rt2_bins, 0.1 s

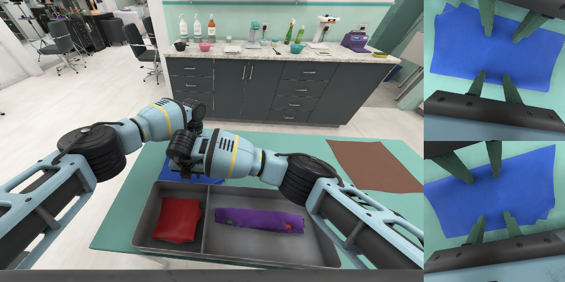R 489 76 841, 18 -2 -98, -11 -99 0, 41. L 577 70 839, -24 2 -97, 11 99 -1, 39. Base. Head 0 46. Camera 178 0 1348, 70 0 -72, 0 -100 0

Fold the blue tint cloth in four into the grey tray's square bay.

0 128 128 126 128 128 128 159 127 128 127 128 128 128 165 128 128 128 128 128
